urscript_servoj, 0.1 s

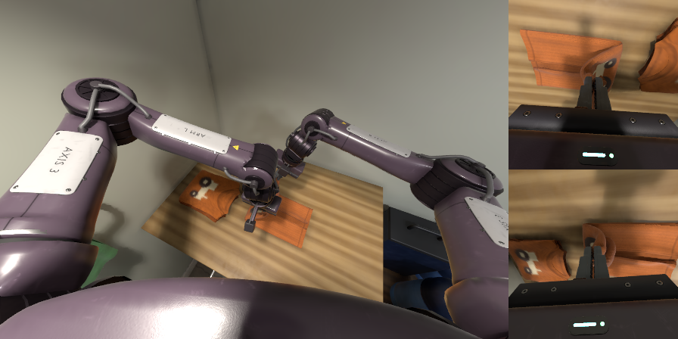R joints 74 29 -81 85 -74 -10 -17, 534 -53 600, 10 25 -96, -34 -90 -26, 3. L joints 97 15 -110 114 -68 -13 168, 390 0 605, 20 -6 -98, 34 94 1, 4. Torso joints 850. Base. Head 5 52. Camera 132 6 1154, 61 5 -79, 9 -100 0
servoj([1.2943, 0.5062, -1.4175, 1.4881, -1.3002, -0.1759, -0.3052]) # right
rq_move(248) # right
servoj([1.6966, 0.2615, -1.9219, 1.9955, -1.1948, -0.2316, 2.9236]) # left
rq_move(246) # left
set_torso([0.850])
set_base([0.000, 0.000, 0.0000])
set_head([0.0877, 0.9073])

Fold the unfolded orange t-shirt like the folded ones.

servoj([1.3136, 0.5334, -1.4905, 1.5011, -1.2823, -0.1562, -0.3104]) # right
rq_move(254) # right
servoj([1.6641, 0.1841, -1.9427, 1.9511, -1.1713, -0.2564, 2.9557]) # left
rq_move(255) # left
set_base([0.000, 0.000, -0.0002])
set_head([0.0900, 0.9071])
